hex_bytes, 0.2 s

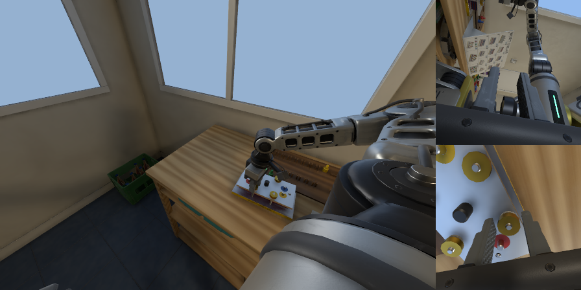R 142 453 356, 0 100 0, -67 0 -74, 35. L -251 317 40, 92 0 40, 0 -100 -1, 25. Base. Camera 1318, 0 59 81, 100 0 0

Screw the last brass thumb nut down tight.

8057F87F9806802756FFF800800800800800800C66800800800
